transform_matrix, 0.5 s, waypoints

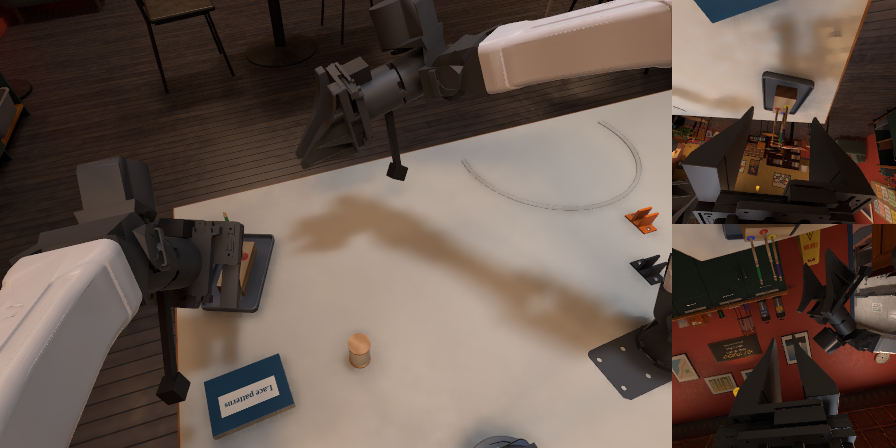R 416 66 196, 2 97 -23, -100 3 2, 21. L 328 247 88, 53 -28 -80, 46 89 -1, 75. Camera -18 169 544, 64 -20 -74, -36 -93 -6
right matrix: -0.030 -0.999 0.020 0.416 -0.228 0.026 0.973 0.066 -0.973 0.024 -0.228 0.196; gripper: 0.021
left matrix: -0.710 0.460 0.534 0.328 0.363 0.888 -0.282 0.247 -0.604 -0.007 -0.797 0.088; gripper: 0.075

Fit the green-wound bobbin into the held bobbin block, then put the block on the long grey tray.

done
